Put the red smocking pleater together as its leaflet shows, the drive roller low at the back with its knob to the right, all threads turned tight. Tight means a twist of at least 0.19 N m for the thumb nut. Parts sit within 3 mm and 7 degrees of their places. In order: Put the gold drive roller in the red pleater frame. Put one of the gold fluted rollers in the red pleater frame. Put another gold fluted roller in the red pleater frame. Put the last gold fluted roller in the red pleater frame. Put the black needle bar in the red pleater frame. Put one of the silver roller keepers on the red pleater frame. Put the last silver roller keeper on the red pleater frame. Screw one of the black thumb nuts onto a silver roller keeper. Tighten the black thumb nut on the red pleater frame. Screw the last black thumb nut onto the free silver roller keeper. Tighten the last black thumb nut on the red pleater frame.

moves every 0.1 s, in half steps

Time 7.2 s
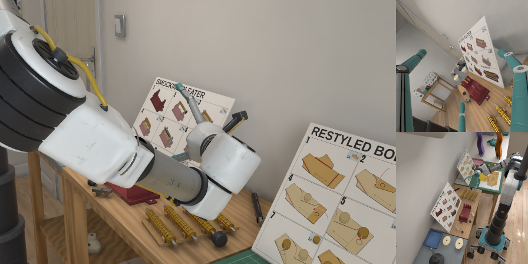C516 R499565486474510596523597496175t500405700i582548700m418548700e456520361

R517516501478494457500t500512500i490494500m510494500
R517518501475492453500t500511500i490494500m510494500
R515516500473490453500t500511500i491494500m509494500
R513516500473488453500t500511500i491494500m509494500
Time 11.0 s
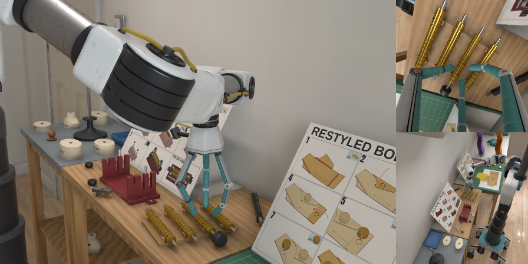C516 R509613477503600502590497543038t500475700i522513700m478512700e485524392

R496544500
R497524501
hold
hold
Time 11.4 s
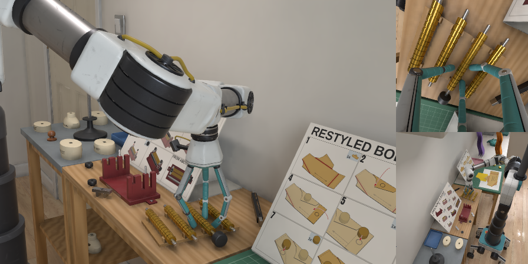C516 R509618477503600502590497543038t500475700i522513700m478513700e484527392

Rt500503500i497498500m502498500
Rt500509500i492495500m507495500
Rt500506499i493495498m507495498
Rt500520493i476486490m525485490
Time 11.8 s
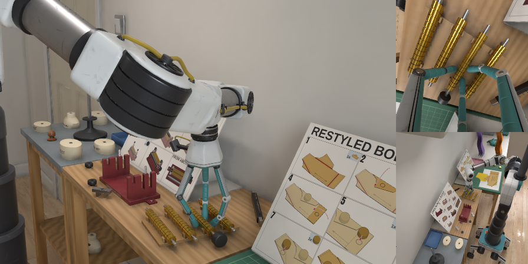C516 R509618477503600502590497543024t500480699i515509699m485510699e484527392

Rt500532487i462477480m538477480
Rt500536485i462476478m538475478
Rt500536484i468476480
Rt500536485
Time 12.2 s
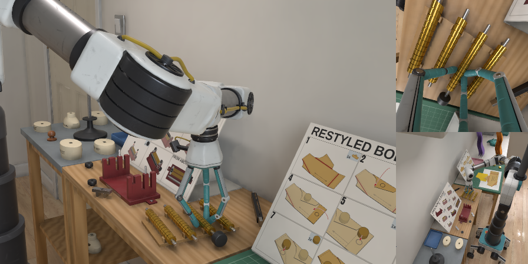C516 R509619477503600502590497543011t500482698i504508695m496508695e484527392

R497494501
R497478501502500496500
R493458506504500491500
R479438517513500482500
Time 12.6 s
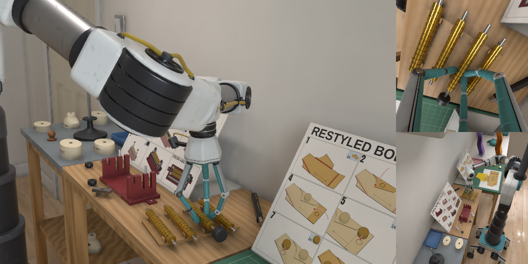C516 R509615478506600503590493543009t500483698i503507695m496507695e484526391

R464430530519498473500
R452430542523496469500t500524490i469483482m532483482
R445442552522496466500t500519493i475486487m526486487
R439446560522494466500t500490504i507504504m494505504
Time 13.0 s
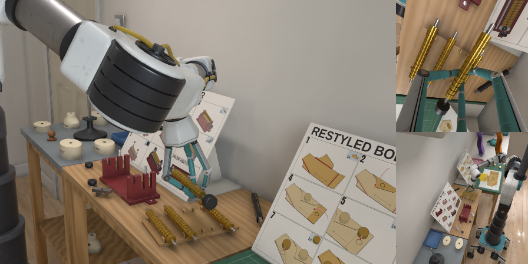C516 R502604486525595517585470543000t500494695i503501695m496501695e482523386

R434448567522494466500t500499501i497498500m504499500
R427450572522494466500t500507497i488493495m513494495
R424452580519494467500t500510497i490494496m510494496
R422454585516494470500t500508498i493496498m508496497
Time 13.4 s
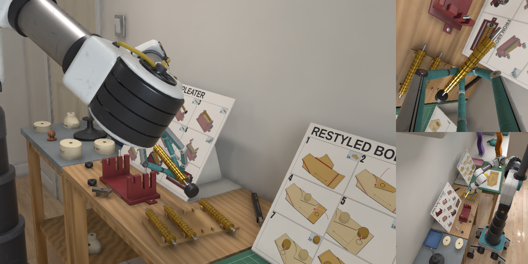C516 R491595500543585530575448540001t500489697i504501696m495502697e482529390

R420458589511494476500t500505499i496499499m505498498
R421460591506496483500t500502500i499501500m502500500
R420466593501496489500t500500501i501502500m500501500e529540639
R421476596495496496500t500499501i502502501m499502501e547508662
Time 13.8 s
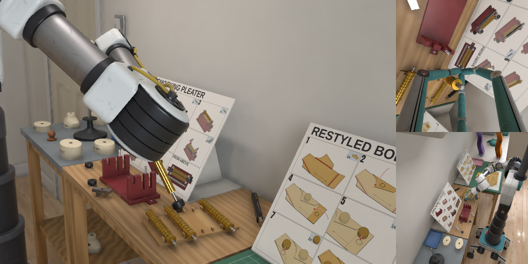C516 R477588517550579535568439540002t500489698i505502697m494502697e484541411

R424492595491494500500t500496502i507505503m494505503e552482669
R437512579489496504500t500497501m494504502e540472644
R461516546e523476583
hold
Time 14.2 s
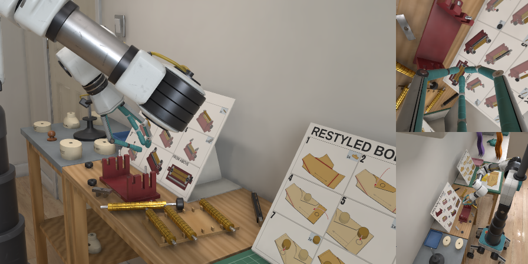C516 R467590529549581532568442545015t500486700i512507700m488507699e490538438

hold
hold
hold
hold
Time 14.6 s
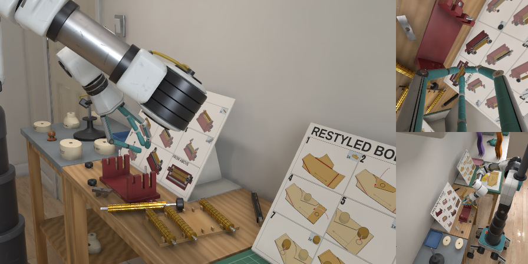C516 R467590529548582532568442545015t500486700i512507700m488507699e491537438

R496480498500496496500t500497500i503502500m497502500e517474506
R497462492497488492500t500491500i508505500m492505500e533446511
R500456467493474486500t500489500i510506500m490506500e548412496
R502466437485460480500t500492500e558386474
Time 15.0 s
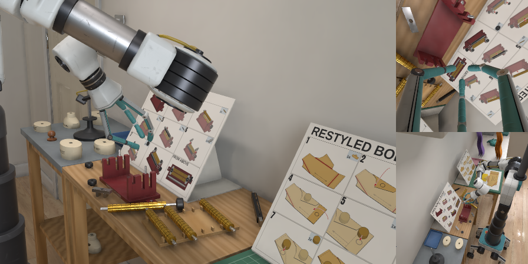C516 R468584526550579535559439553035t500476700i521512700m479512699e496529440

R507492413473448481500e554376445
R509516403463440485500e540386422
R509536412456440495500
R508542429454444503500
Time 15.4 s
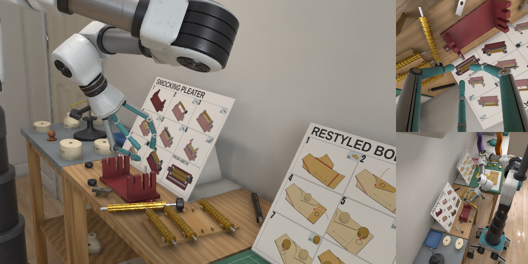C516 R469588509543583535530450582039t500474700i522513700m477513699e503510429

R508544449457450513500
R508544464459456517500
R508544473462460520500
R505544480465464524500
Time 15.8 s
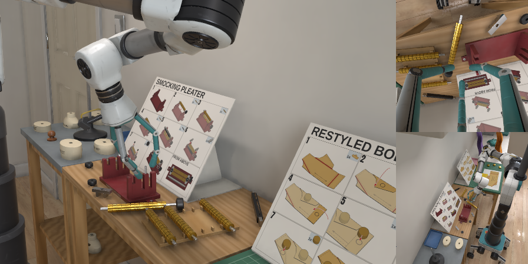C516 R470597501527594522508475596039t500474700i522513700m477513699e505499422

R507544485469466525500
R506544492470470526500
R505544498473474525500
R504542502478478523500
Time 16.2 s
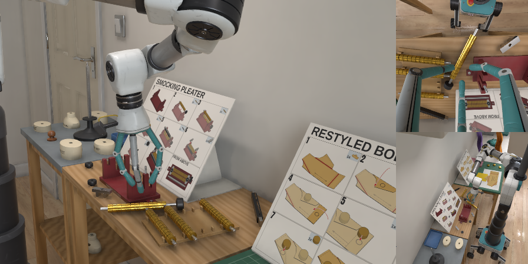C516 R470606499509599508493493599039t500474700i522513700m477513699e506496424

R501528503486486516500
hold
R496502500499498502500
hold
